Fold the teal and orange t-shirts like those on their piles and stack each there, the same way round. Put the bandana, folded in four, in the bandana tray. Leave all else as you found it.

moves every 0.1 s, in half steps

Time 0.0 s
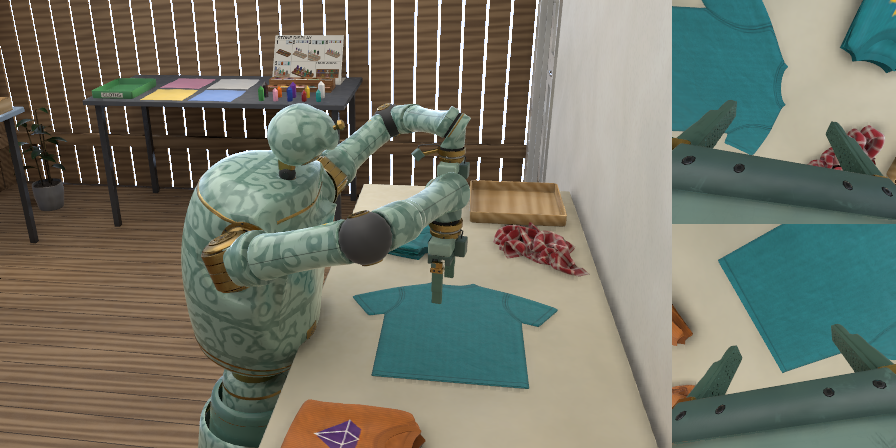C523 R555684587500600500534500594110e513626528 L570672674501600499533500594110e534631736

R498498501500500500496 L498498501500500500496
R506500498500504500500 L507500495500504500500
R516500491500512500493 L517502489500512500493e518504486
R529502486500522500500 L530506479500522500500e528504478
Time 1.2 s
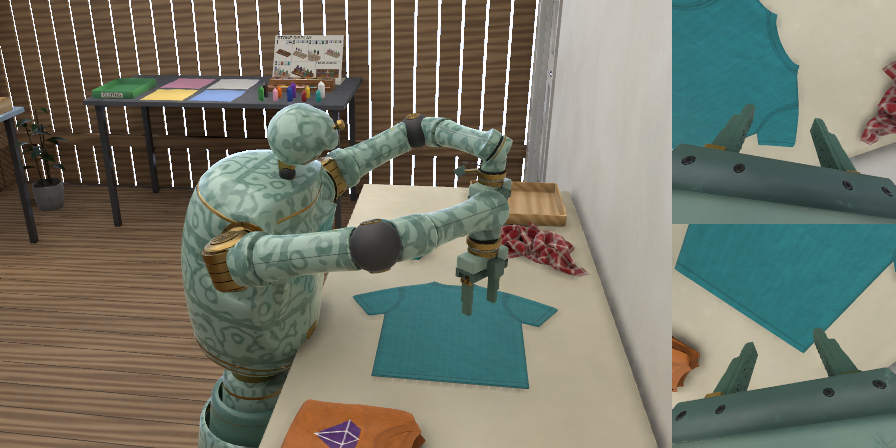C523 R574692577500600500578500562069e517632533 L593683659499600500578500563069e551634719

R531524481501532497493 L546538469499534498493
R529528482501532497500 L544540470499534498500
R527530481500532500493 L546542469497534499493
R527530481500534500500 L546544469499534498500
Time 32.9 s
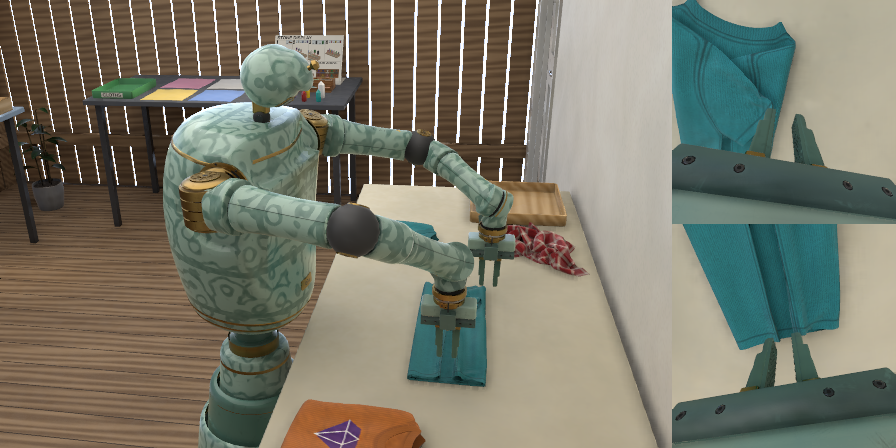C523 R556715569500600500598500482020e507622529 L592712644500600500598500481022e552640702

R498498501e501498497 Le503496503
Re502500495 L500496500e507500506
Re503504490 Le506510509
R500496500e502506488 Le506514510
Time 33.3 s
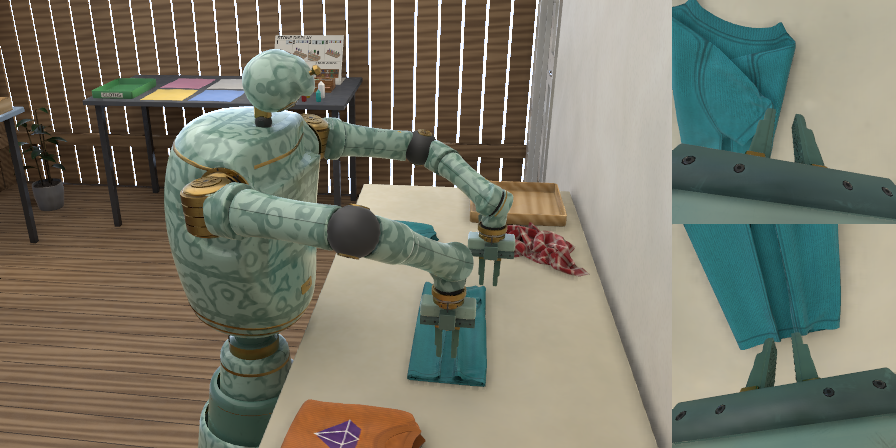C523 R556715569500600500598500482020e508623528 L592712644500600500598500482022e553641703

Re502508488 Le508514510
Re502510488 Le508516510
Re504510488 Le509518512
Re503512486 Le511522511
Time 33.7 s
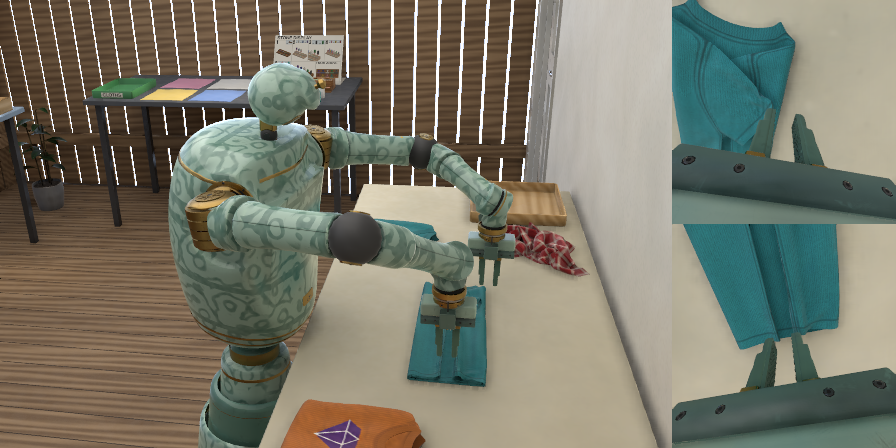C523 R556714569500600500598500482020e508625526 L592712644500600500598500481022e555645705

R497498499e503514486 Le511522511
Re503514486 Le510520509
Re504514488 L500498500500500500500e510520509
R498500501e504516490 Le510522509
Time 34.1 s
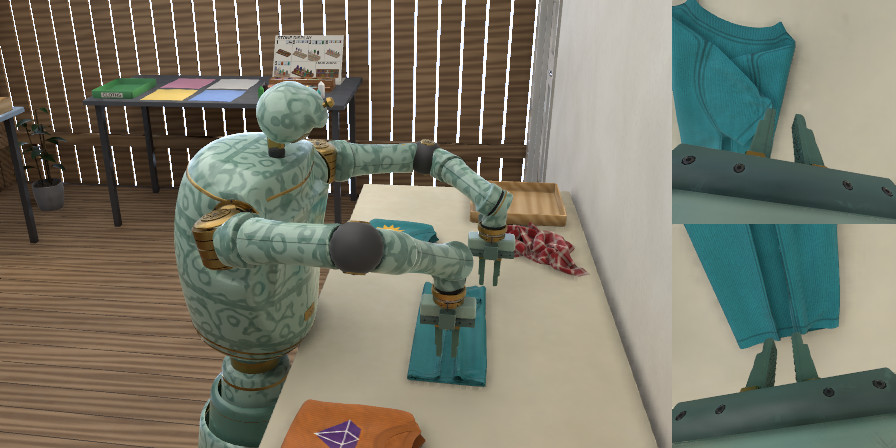C523 R556714569500600500598500482020e509628522 L592712644500600500598500481022e557649708

Re504516490 Le511520506
Re503514490 Le509518505
R500500500e503512492 L498500501e508516503
Re502510495 Le507512501
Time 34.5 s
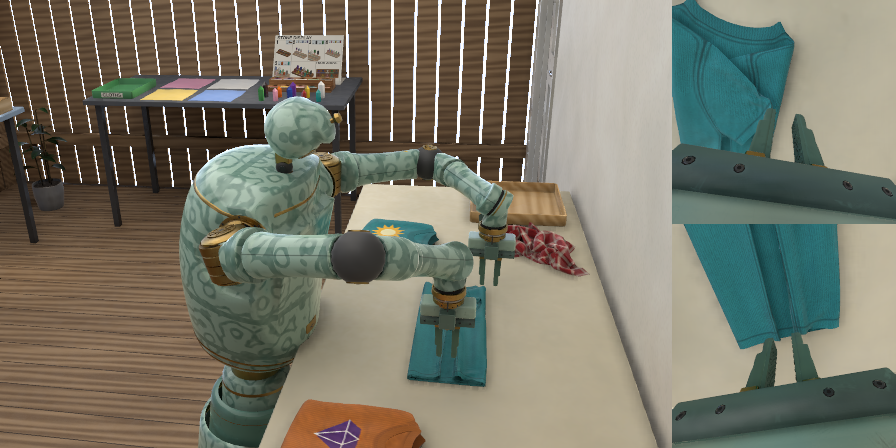C523 R556714569500600500598500482020e509631520 L592712644500600500598500482022e559653709

R498502501
Re501506497 L499500498e504506500
hold
L500502500
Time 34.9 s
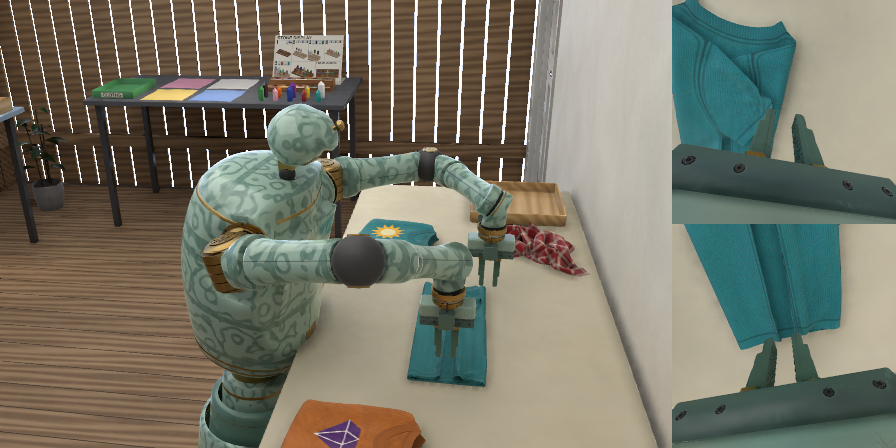C523 R556715569500600500598500482020e510632519 L592712644500600500598500481022e560655709

hold
hold
hold
R495498498500508500500 L498498494500508500500
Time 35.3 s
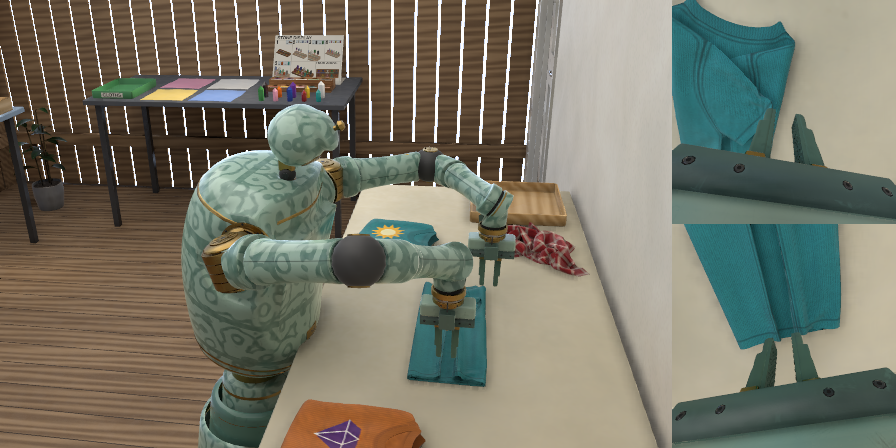C523 R556714569500600500598500482020e510632519 L592712644500600500598500481022e560655709

R490494497502516499500 L497492486500516500500
R485492495501524497500 L493488477500524500500
R483492494501530497500 L493488471500530500500
R483492494501532497500 L491490467500532500500
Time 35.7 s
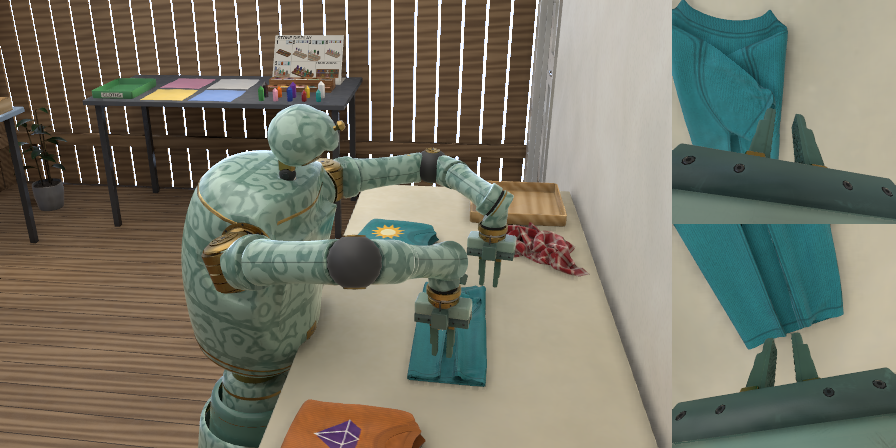C523 R553713568502600501594499465020e507631517 L591710639500600500594500465022e561655706

R484492493500534496500 L490490465500534500500
R483494496500534496500 L491490462498534501500
R483494496501532497500 L491492461498532501500
R484496498501532497500 L488496460500532500500
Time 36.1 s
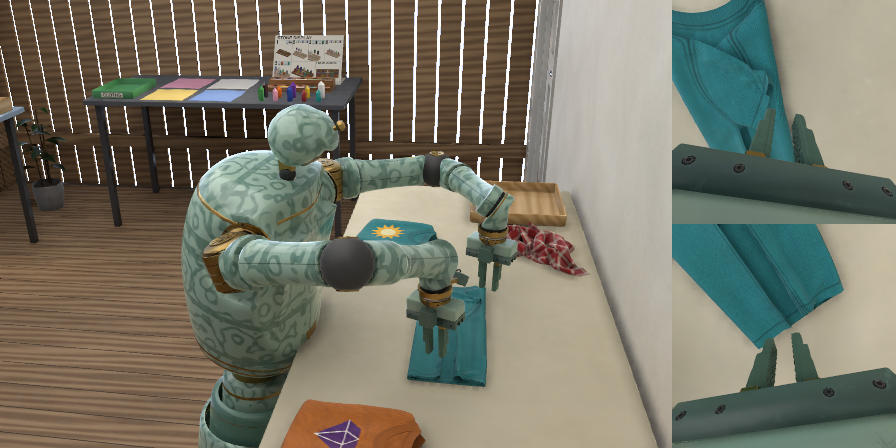C523 R550712567505600501582497443020e504631514 L589708631500600500582500443022e564655699

R486496497501532497500 L490496459500532500500
R486496497501532497500 L489496457500532500500
R485498500501532497500 L487496456500534500500
R485498500501532497500 L486496454499534498500
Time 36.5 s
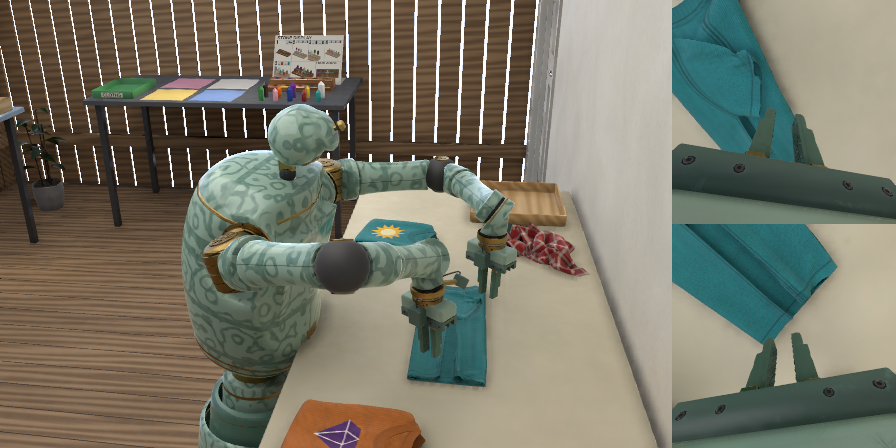C523 R547711566507600500566496425020e503631511 L587707622500600500565501424022e566656691

R487498499501534497500 L488498453497532499500
R487500501501534497500 L487498451498532501500
R488500503501532497500 L487498451500532500500
R488500503501532497500 L486500449500532500500
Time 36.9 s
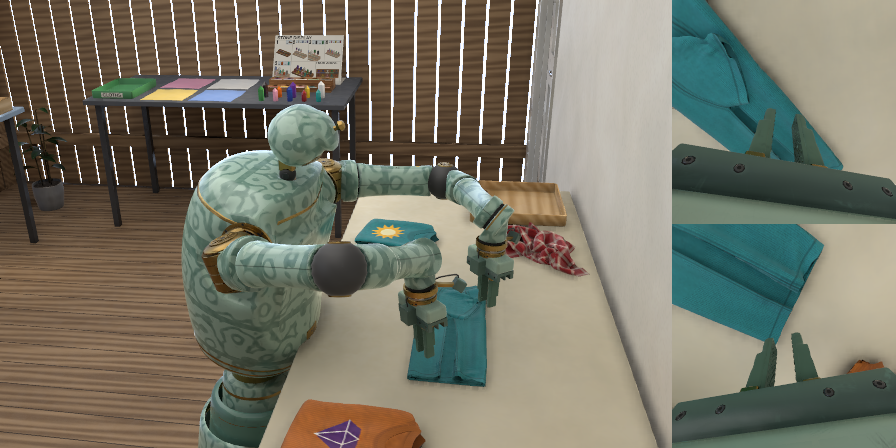C523 R544711566509600499544495411020e501631510 L585707611500600500545500411022e567657682

R489500504501532497503 L486502448499534503503
R489502504503532497500 L485504446498534505500
R491506504503532497500 L483506442498532505500
R490510506503532497500 L482512438498532505500
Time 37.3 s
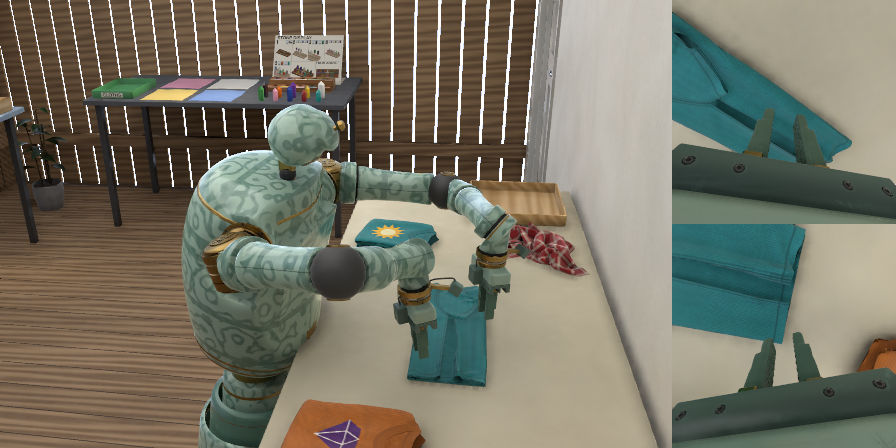C523 R542712567511599499521496402023e501633509 L582708599496600500521501402025e566660670

R491512506503532497505 L482516438498532505503
R491514506504532499500 L481518436498532505500
R491516506504532499500 L480520433500532504500
R494520507503532497500 L481524430500532504500
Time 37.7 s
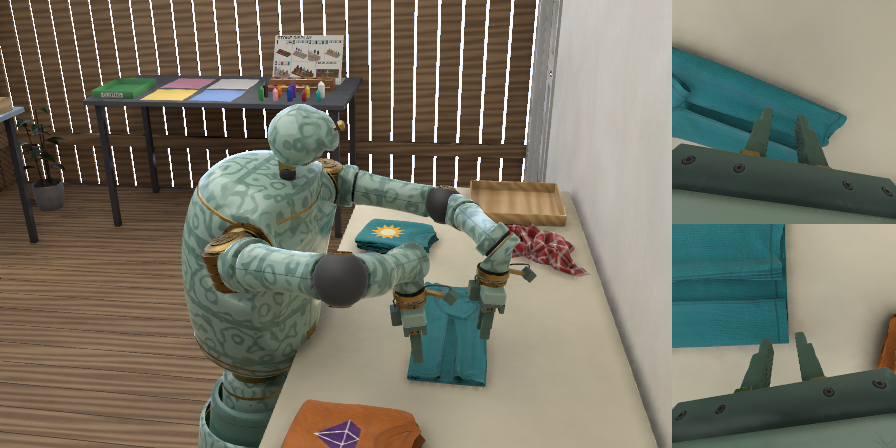C523 R540715568512599498497499400028e502636509 L578712585492600501496501400028e563663654

R494522507503530497500 L483526429498530505500
R496526506501520497500e508514503 L483532429497518503500
R496532506502508499500e509514505 L481536432497508499500
R498530505e509516505 L487532445
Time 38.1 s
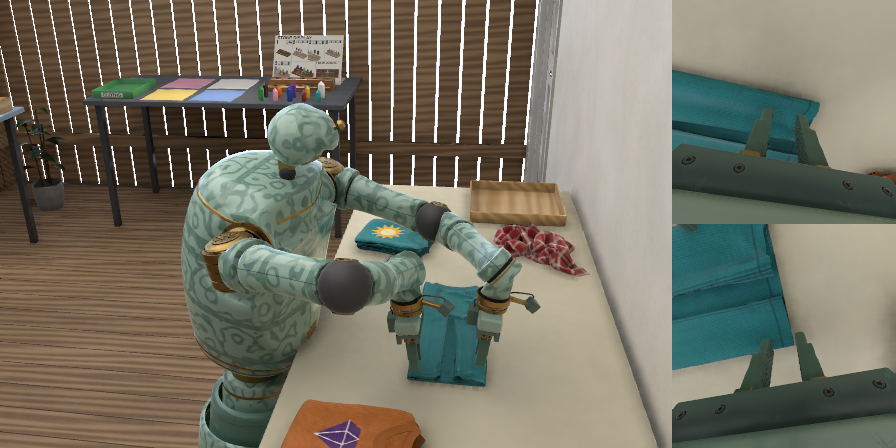C523 R540721570513599498481500402028e504639510 L574719570489599502481500402028e554667637

R499524503 L491524461
L496512480499498498500
R498502501
hold
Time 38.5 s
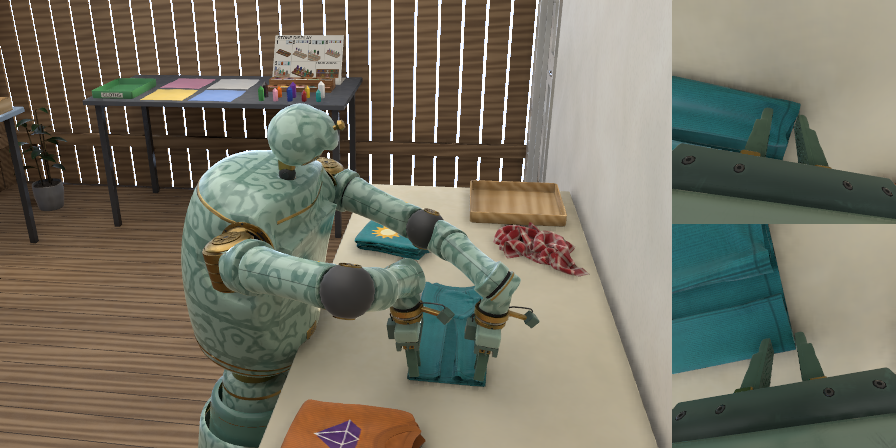C523 R540724570513599498481501402028e505641510 L573723565489599502481500402028e550667630

L500500500
hold
R500500500500500500504 L500500500500500500504
R501508504 L501508497
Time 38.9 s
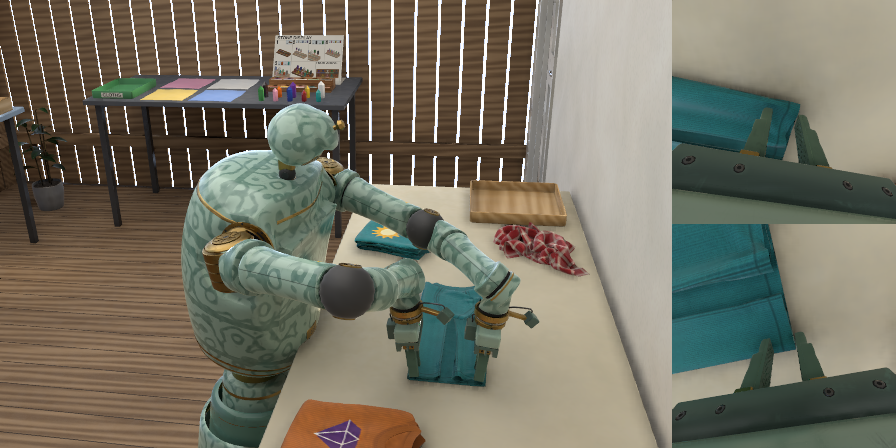C523 R540724570513599498481501402032e505641510 L573723565490599502481500402032e550667630

R502516506497500499500 L501516493
R501514502 L502516495
R500506500 L502508499
R500504500 L498504501
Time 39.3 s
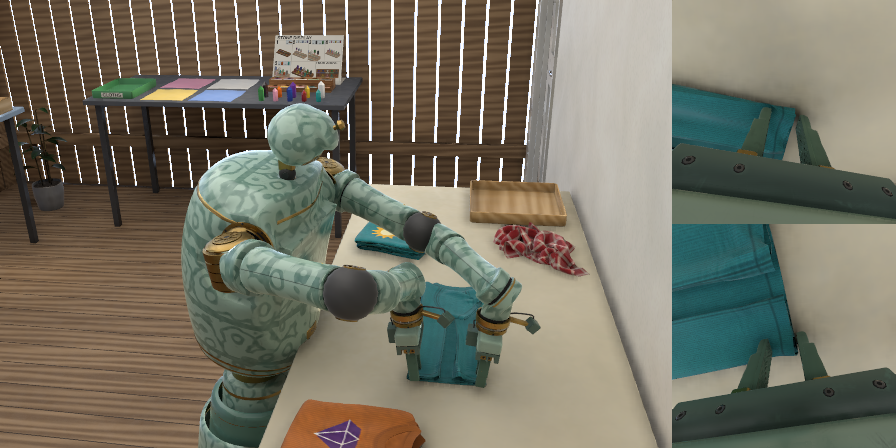C523 R540727570514599497481500402032e506643511 L574726564489599502481500402032e548668628

R501504502 L497504499
L498506501
R500502500 L498506501
R500504500 L500506500
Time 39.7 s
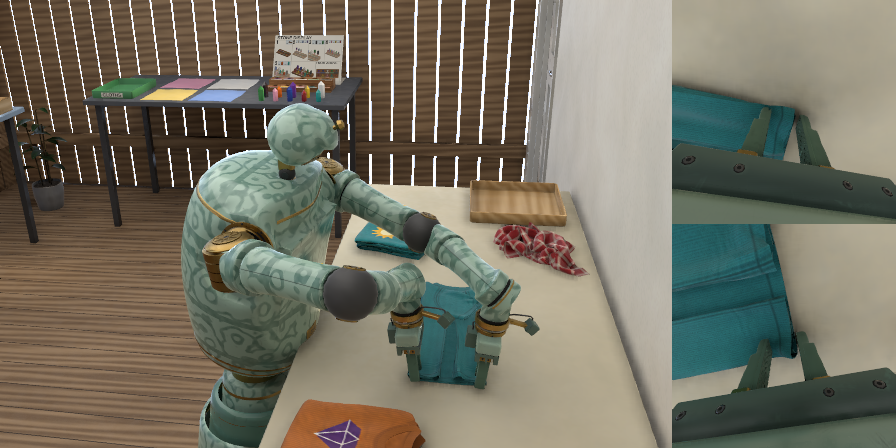C523 R540727570514599497481500402032e506643511 L573727564490599502481500402032e548669628

hold
L498504501
R500504500
hold
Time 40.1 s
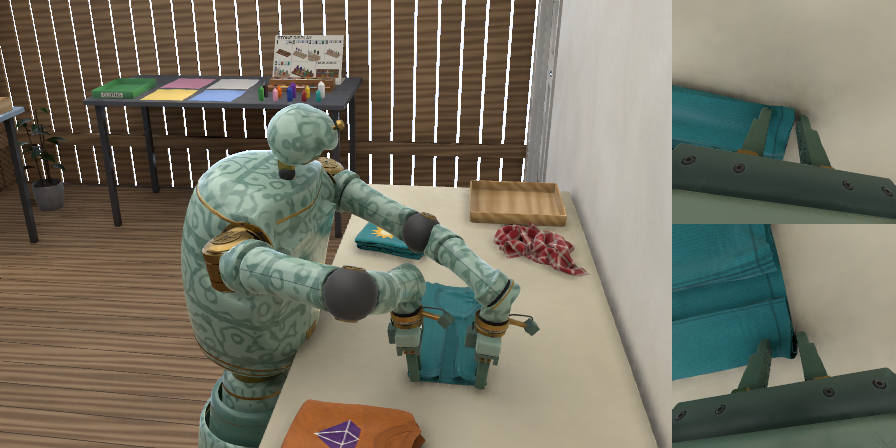C523 R540728570514599498481500402032e506643511 L573727564490599502481500402032e548669628

R500504500500500500500
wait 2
R500504500500500500495 L499504503498500501495
R501504504 L500504504
R500504506498500501492 L500504504500498500495
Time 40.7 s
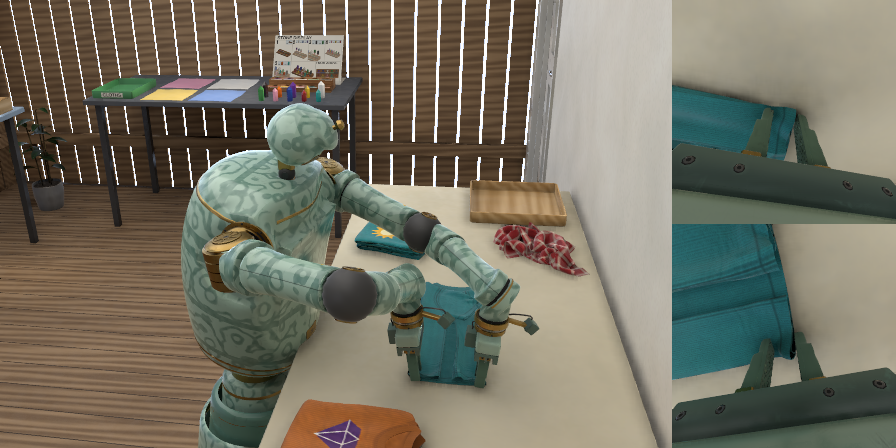C523 R540728571514599498482501402027e506644511 L573727564490600501481499402027e548669629

R500504504 L500506506501498502500
R500504504500500500496 L500504506501500502495
R500504506 L501504508
R500504506500500500495 L503504507500500500495
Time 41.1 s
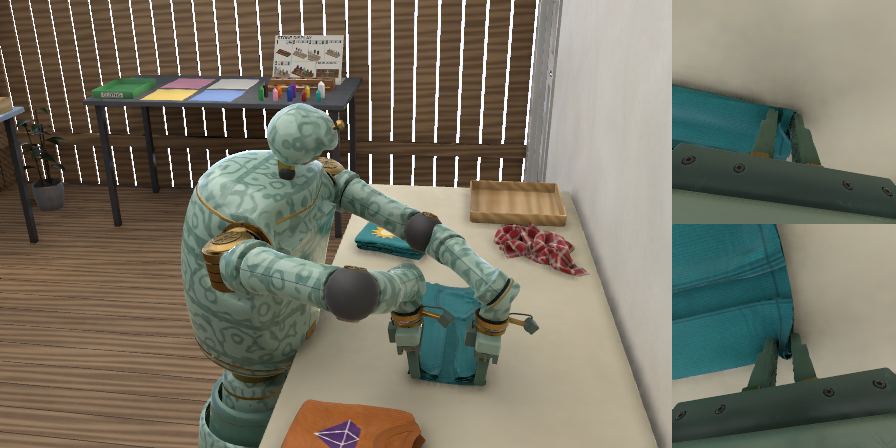C523 R540728572514599498482501402018e507644512 L573727565490599502481500402017e549669630

R500504506 L503504507
R500504506498500501494 L501506508498500501494
R501504508498500501494 L502506510500500500494
R501506508 L502504510
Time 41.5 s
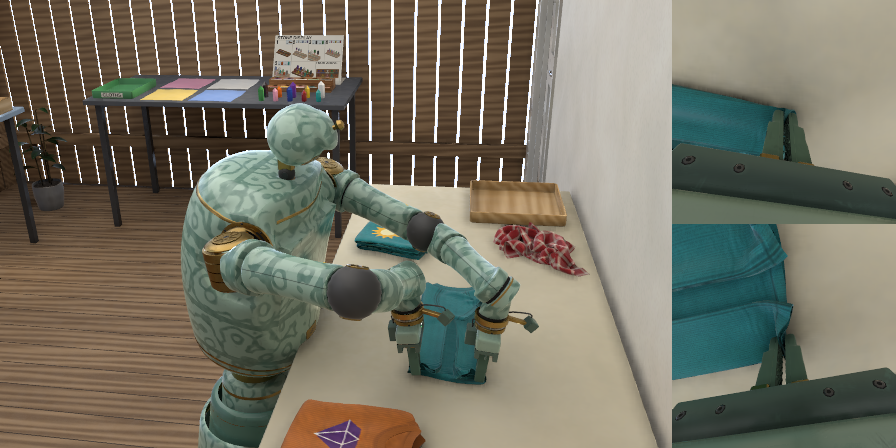C523 R541727573514599497482500402006e508644513 L574727566490599501481499402004e551670632

hold
R501504502 L501506504
R500504500500500500490
hold
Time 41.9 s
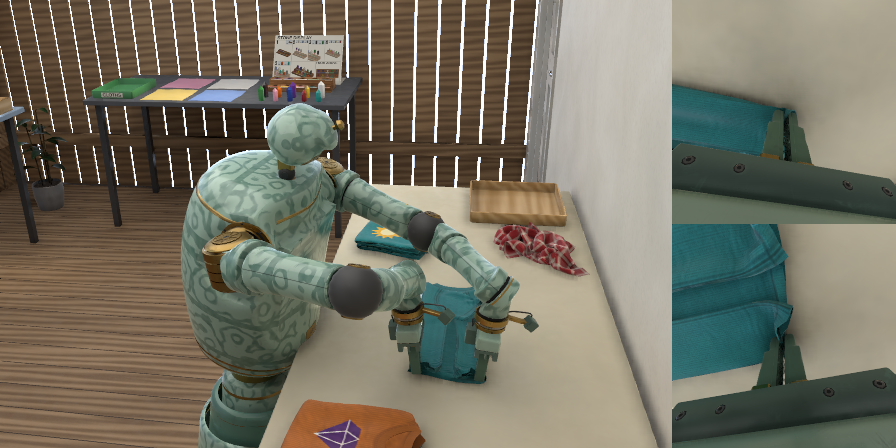C523 R541728574514599497482500402004e508644514 L574727567490599502481500402004e551670633

L501504502
hold
hold
R500490506 L503490507
R503476512 L504474516
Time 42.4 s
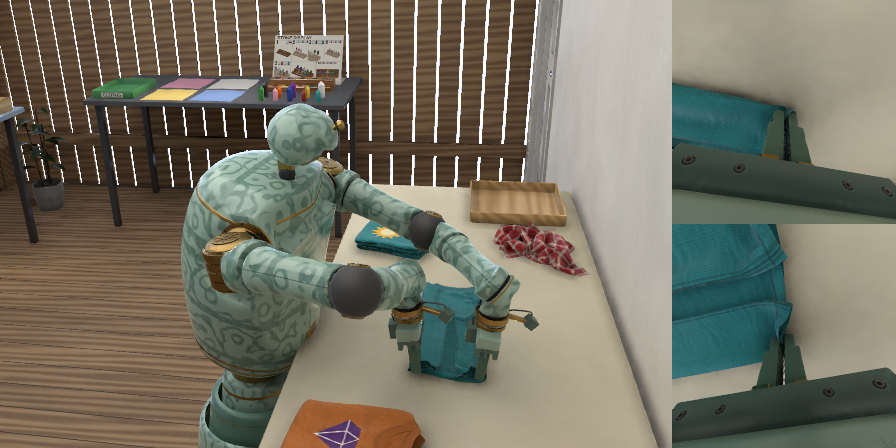C523 R541726574514599497482500402004e508643514 L574725568490599502481500402003e551670633

R504460520 L505458524
R505448528503500501500 L505450528
R504446533 L506448532
R507450534500500500500 L508450536
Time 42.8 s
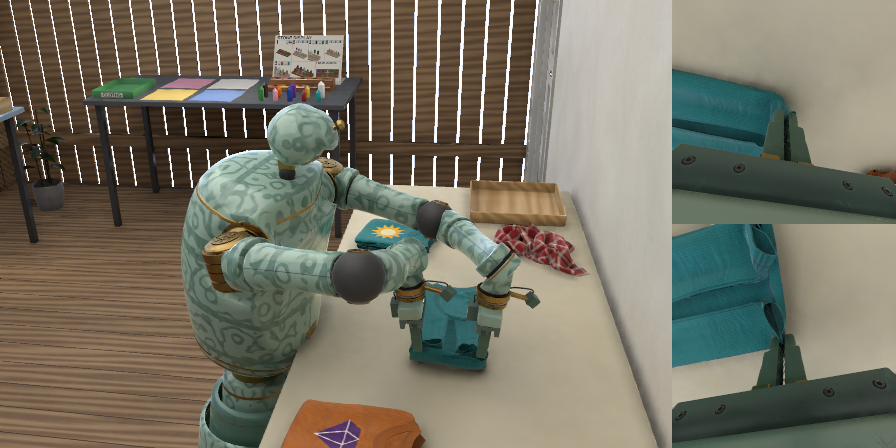C523 R542715580514599498481501402004e510638517 L575715574490600502481500402003e557666641

R507452538 L507452540501498502500
R506454543 L507452545
R507456545 L508454546
R509458548 L509456548
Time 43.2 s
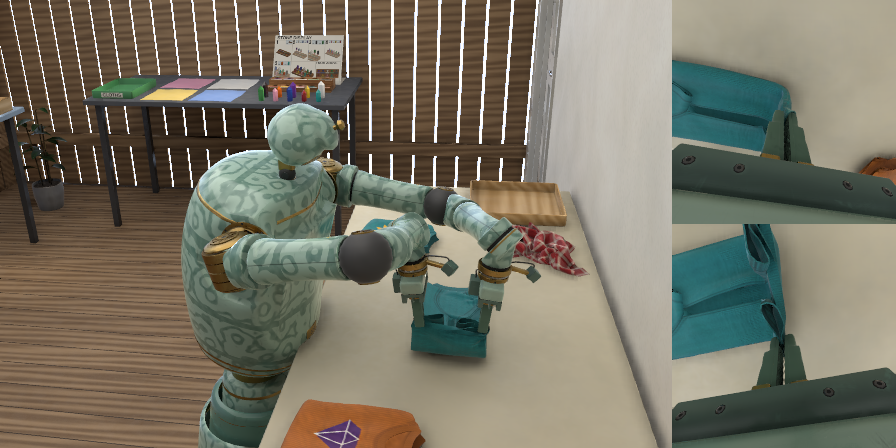C523 R544706589514599498481501402004e513633524 L577705583490599501482500402003e562661650

R510460552 L509458550
R510464552 L510462552
R506472543 L507472545
R504482531 L504482533
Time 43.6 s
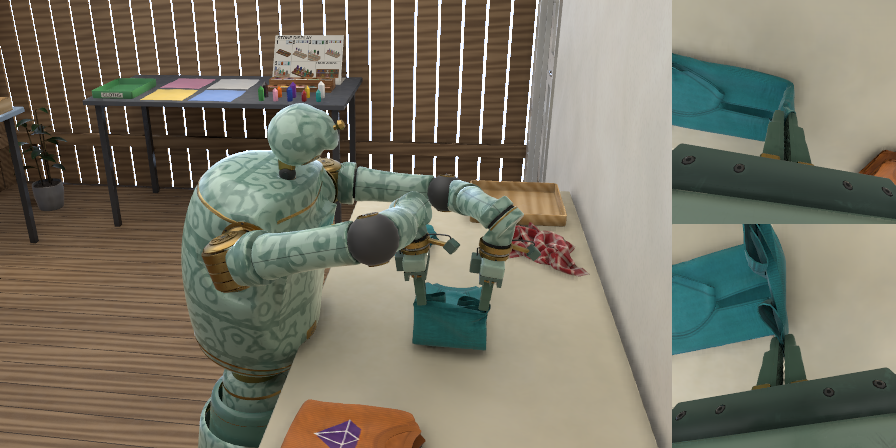C523 R546699600514599498481500402004e516629533 L579698593490599501482499402003e565657660

R502490516 L502490516
hold
hold
hold
hold
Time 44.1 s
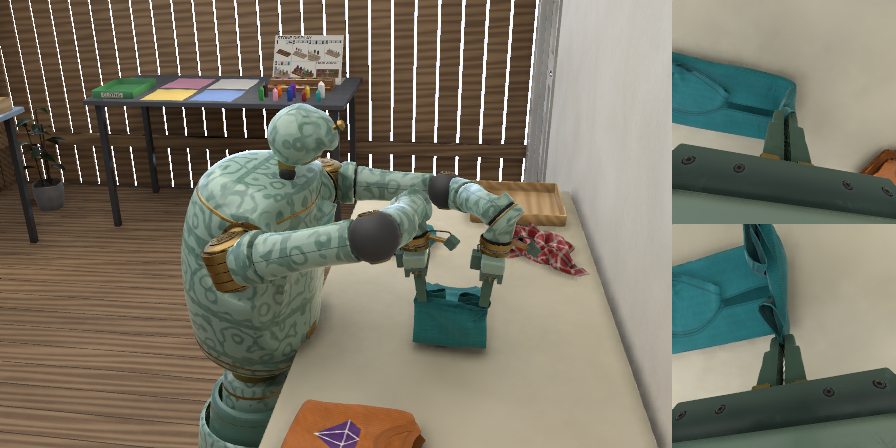C523 R546698601514599498481501402004e517628535 L579697594489599502482500402003e565656662

hold
B499506500
B497517500
B495528500
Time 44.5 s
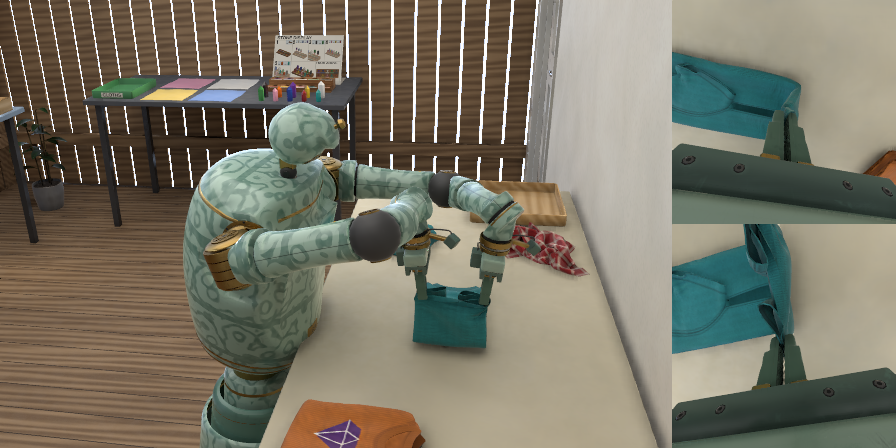C523 R547698605514599499481501402004e517628538 L580698599489599502482500402003e566656665

B493537500
R499500503 B491544500
B491549500
B491551500
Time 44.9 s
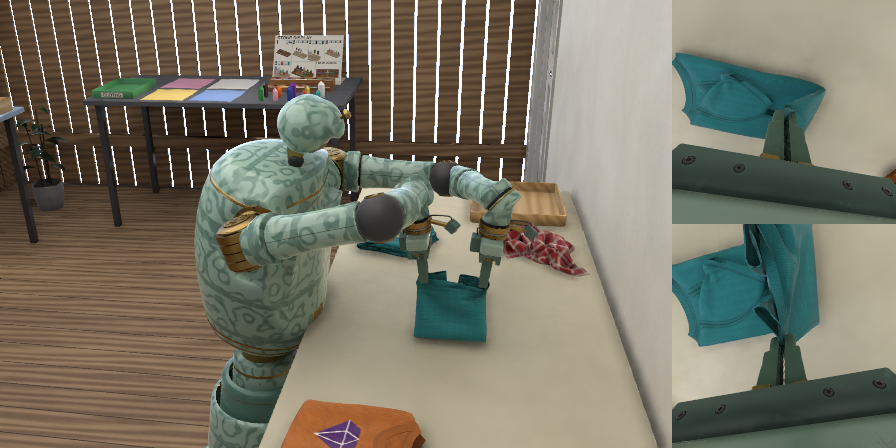C523 R550698625514599498481501402004e520628556 L583697619489599502482500402003e569656684

B491549500
B491544500
B493536500
B495527500
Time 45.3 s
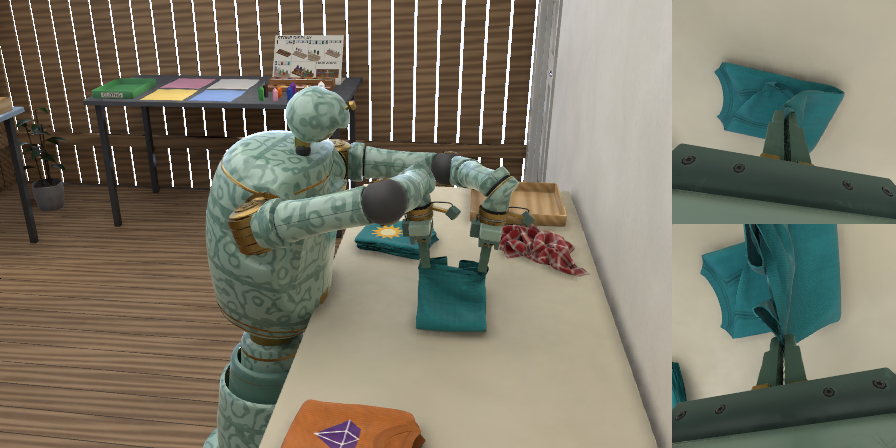C523 R553698643514599498481500402004e523628575 L586697637489599501482500402003e572656703

B497516500
hold
hold
hold
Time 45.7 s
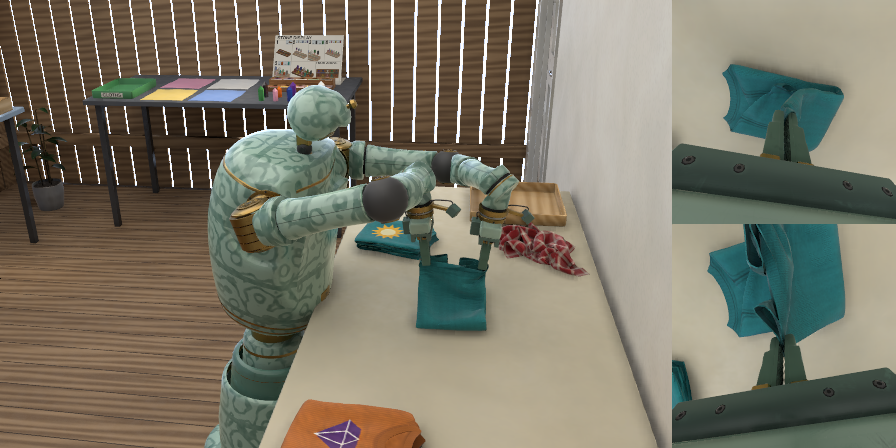C523 R553698645514599498481501402004e524628580 L586698639489599502482500402003e572656707

hold
hold
hold
hold
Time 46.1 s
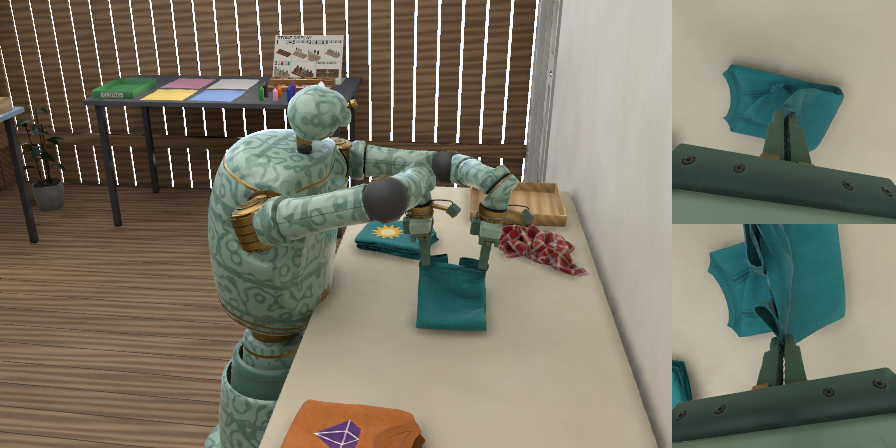C523 R553698646514599498481501402004e524628580 L586697639489599502482500402003e572656707

hold
R501506514 L501504514
R505514528 L505512528
R509524539 L507522540
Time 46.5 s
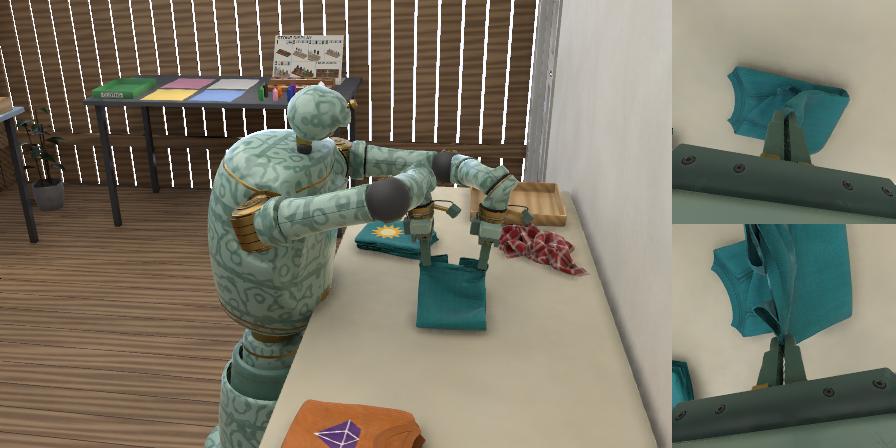C523 R554700649514599498481501402004e525629582 L587699643489599502482500402003e573657710

R510530546 L508530546
R510536546 L507534545500502500500
R508538542 L507538540
R509542538 L508542536
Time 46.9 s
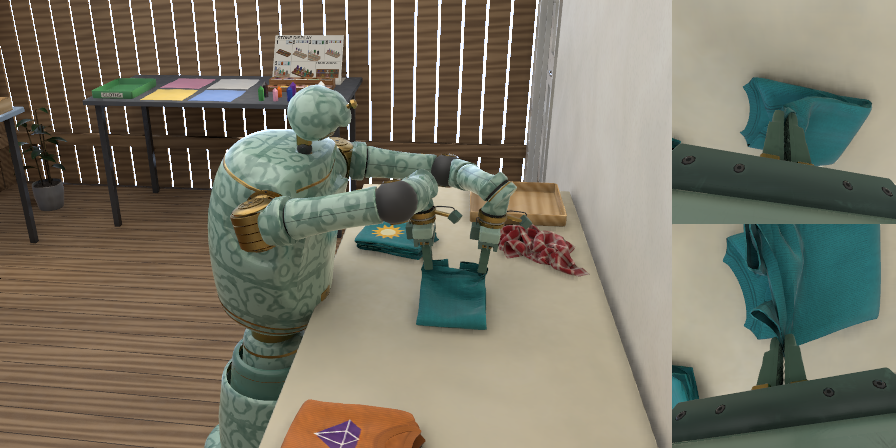C523 R556709659513599498481500402004e529635592 L589708652489599502481500402003e573663719

R509546533 L506544532
R507550527 L505548528
R505550524 L503552525
R503542518 L503544518
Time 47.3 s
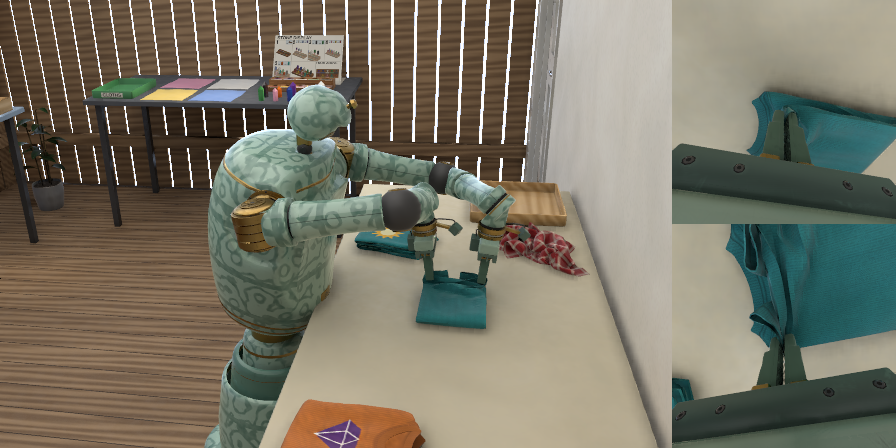C523 R558720665513599498481500402004e532642599 L590718658489599502481500402003e572670725

R503528512 L503530512
R501514504 L500514504
hold
R498500501
hold
